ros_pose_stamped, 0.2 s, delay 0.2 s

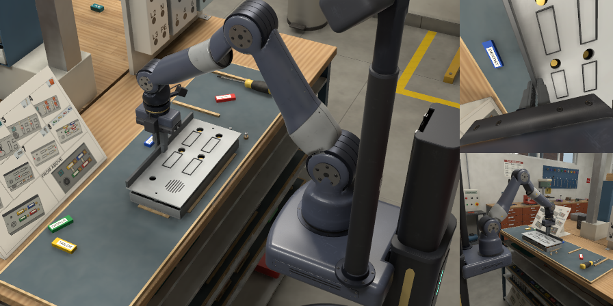R 546 3 78, -1 0 -100, -100 -1 1, 8. Base. Camera -330 1218 1293, 37 -67 -64, -88 -47 -2
pose: {position: {x: 0.5459, y: 0.0029, z: 0.0778}, orientation: {x: 0.710, y: -0.705, z: -0.003, w: 0.000}}
gripper: {position: 0.0077}
base: {forward: 0.0000, left: 0.0000, turn_left: 0.000}

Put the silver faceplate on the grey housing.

pose: {position: {x: 0.5466, y: 0.0029, z: 0.0676}, orientation: {x: 0.710, y: -0.705, z: -0.006, w: 0.003}}
gripper: {position: 0.0000}
